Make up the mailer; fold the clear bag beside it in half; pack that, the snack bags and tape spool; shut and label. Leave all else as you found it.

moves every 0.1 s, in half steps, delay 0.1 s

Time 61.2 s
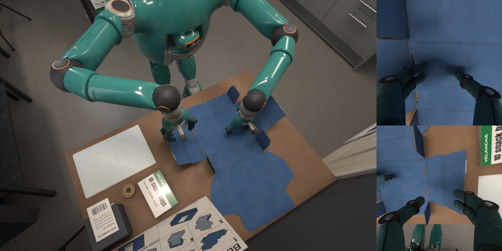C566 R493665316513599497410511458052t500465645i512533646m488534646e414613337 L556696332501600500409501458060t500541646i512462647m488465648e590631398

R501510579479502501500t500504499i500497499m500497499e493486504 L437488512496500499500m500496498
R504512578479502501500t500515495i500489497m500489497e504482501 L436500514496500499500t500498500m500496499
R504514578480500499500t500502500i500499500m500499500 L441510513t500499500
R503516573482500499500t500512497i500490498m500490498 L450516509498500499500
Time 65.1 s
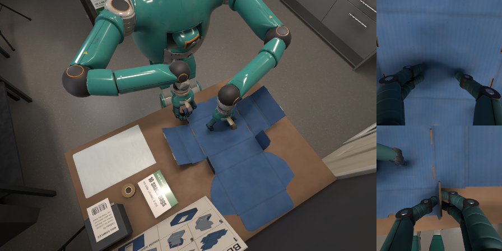C566 R497685340506598483409499458000t500490644i512506646m488504645e421618335 L537697335503600496409501458060t500539646i512462647m488462647e583632393

R530506442530500512500t500511495i500491496
R528516443529502514500
R525522447529502514500
R524530451527500514500
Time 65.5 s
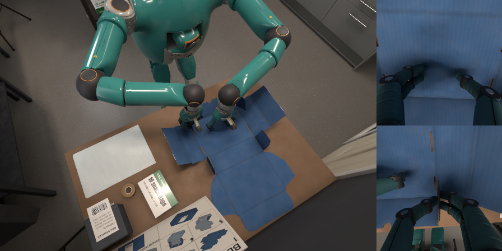C566 R503686330496600506409499458000t500490644i512506646m488504645e430621333 L537697335503600496409501458060t500539646i512462647m488462647e583632393

R521538452527500514500
R516532463522500510500
R508518479 Lm500503502
hold
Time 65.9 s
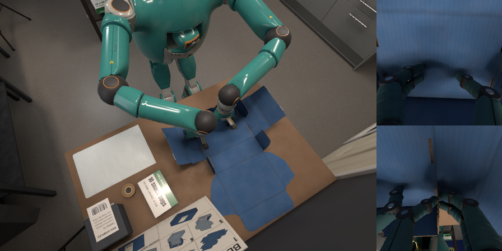C566 R506691324488596525409500458000t500490644i512506646m488504645e443627333 L537697335503600496409501458060t500539646i512462647m488462646e583632393

hold
hold
R502504494502500501500
hold
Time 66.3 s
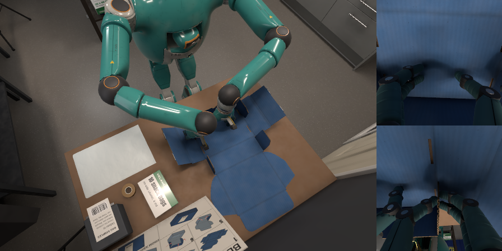C566 R506691324488596525409500458000t500490644i512506646m488504645e443627333 L537697335503600496409501458060t500539646i512462647m488462646e583632393

R502504494500500500500
hold
R502504494500500500500
hold
R502504494 Lt500506500
hold
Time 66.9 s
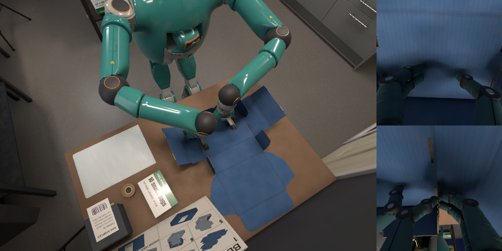C566 R506691324488596526409500457000t500490644i512506646m488504645e443627333 L537697335503600496409501458060t500539645i512462647m488462646e583632393

Rt500508497i500494498m500494498
R502506492t500502499i500498499m500498499
R503506490498502499500t500499500i500501500m500501500 Lm500502503
R503506490t500498500i500502500m500502500 Lt500505501
R500506492t500497500i500504500m500503500
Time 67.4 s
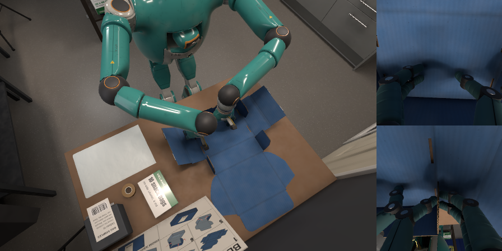C566 R506691324488596525409500458000t500489645i512507646m488505646e443627333 L537697335503600496409501458060t500539645i512462647m488462646e583632393

Rt500496500i500506500m500505500
R501504496t500489500i500513500m500514500
Rt500491500 Lt500505502
Rm500510501
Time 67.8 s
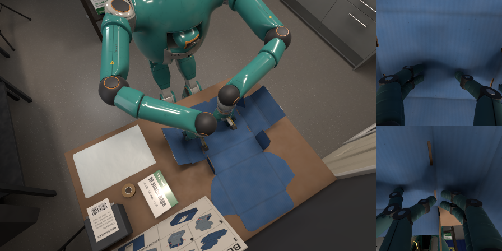C566 R506691323488596525409500458012t500483645i512513646m488511646e443627333 L537697335503600496409501458060t500539645i512462647m488462646e583632393

Rm500505501 Lt500505502
Ri500502501 Lt500505501
hold
R501502496i500501500m500501500
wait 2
R501502496
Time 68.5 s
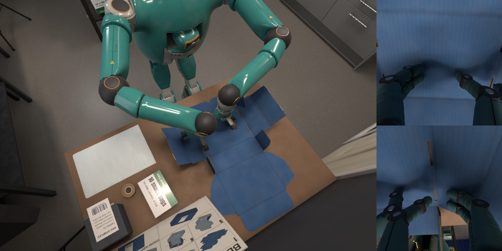C566 R506691323488596525409500458027t500477645i512522646m488522647e443627333 L537697335503600496409501458060t500539646i512462647m488461646e583632393

R503500488496500499500
R515492459487500494500
R527486431478500490500
R531486423476500487500
